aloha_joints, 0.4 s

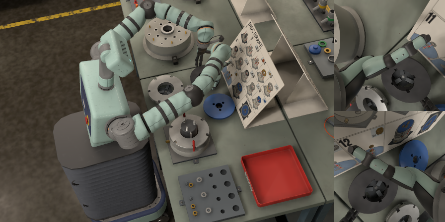R joints 113 18 -90 46 -94 110 -85, 561 73 945, -27 65 -71, -2 -74 -67, 81, tips 101 3 42, 17 101 99, 2 102 102. L joints 112 55 -98 80 -87 99 -76, 555 136 946, -14 -69 -71, 16 -73 67, 81, tips 101 -4 42, 17 -100 99, 2 -101 102. Torso joints 181. Base. Camera 66 -1219 2545, 12 58 -80, 95 -29 -7
[1.949, 0.960, -1.714, 1.401, -1.515, 1.720, -1.333, 1.00, 0.101, -0.004, 0.042, 0.017, -0.100, 0.099, 0.002, -0.101, 0.102, 1.967, 0.313, -1.568, 0.810, -1.641, 1.916, -1.486, 1.00, 0.101, 0.003, 0.042, 0.017, 0.101, 0.099, 0.002, 0.102, 0.102, 0.181, 0.000, 0.000, 0.000]

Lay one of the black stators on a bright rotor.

[1.951, 0.964, -1.693, 1.408, -1.496, 1.712, -1.322, 0.86, 0.101, -0.004, 0.042, 0.017, -0.085, 0.106, 0.003, -0.085, 0.107, 1.973, 0.319, -1.546, 0.821, -1.626, 1.907, -1.473, 0.89, 0.100, 0.003, 0.043, 0.018, 0.084, 0.106, 0.003, 0.086, 0.107, 0.181, 0.000, 0.000, 0.000]
